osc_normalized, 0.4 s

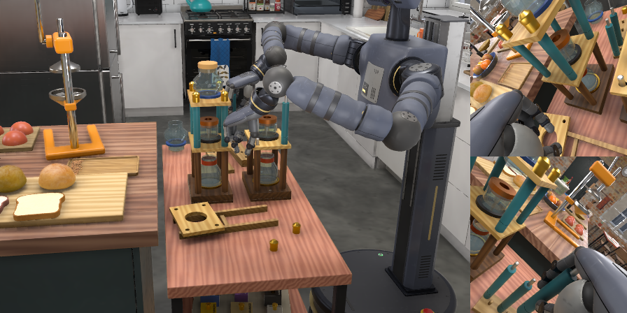R 564 -63 196, 26 3 -96, 95 17 26, 12, tips 15 30 124, 24 57 126, 6 58 125, -10 40 58, -22 40 53. L 610 319 203, 0 0 -100, -76 65 0, 7, tips 15 -31 124, 16 -62 125, 7 -43 74, -10 -40 66, -22 -39 60. Base. Camera 865 1621 699, -17 -92 -36, -98 18 0

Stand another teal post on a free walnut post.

[-0.095, 0.430, 0.330, 0.000, 0.000, 0.000, 1.00, 0.004, 0.006, 0.001, 0.000, 0.000, 0.000, 0.000, 0.000, 0.000, 0.000, 0.005, -0.006, -0.002, 0.005, -0.012, 0.000, 0.000, 0.000, 0.000, 0.000, 0.000, 0.86, 0.000, 0.000, 0.000, 0.000, 0.000, 0.000, 0.000, 0.000, 0.000, 0.000, 0.000, 0.000, 0.000, 0.000, 0.000, 0.000, 0.000, 0.000]
